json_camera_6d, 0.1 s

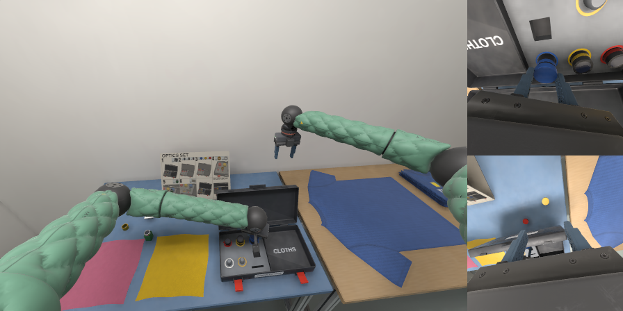R 250 1 864, 0 83 56, 100 -6 8, 69. L 98 371 809, 8 64 76, -96 -16 23, 41. Base. Camera 835, 0 -83 -56
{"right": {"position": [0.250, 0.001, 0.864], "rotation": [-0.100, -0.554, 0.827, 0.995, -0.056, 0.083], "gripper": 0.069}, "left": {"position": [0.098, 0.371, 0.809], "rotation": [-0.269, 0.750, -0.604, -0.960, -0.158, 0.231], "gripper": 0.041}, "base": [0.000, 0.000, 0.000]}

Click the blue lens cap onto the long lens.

{"right": {"position": [0.250, 0.001, 0.864], "rotation": [-0.100, -0.554, 0.827, 0.995, -0.056, 0.083], "gripper": 0.069}, "left": {"position": [0.098, 0.371, 0.809], "rotation": [-0.269, 0.750, -0.604, -0.960, -0.158, 0.231], "gripper": 0.028}, "base": [0.000, 0.000, 0.000]}
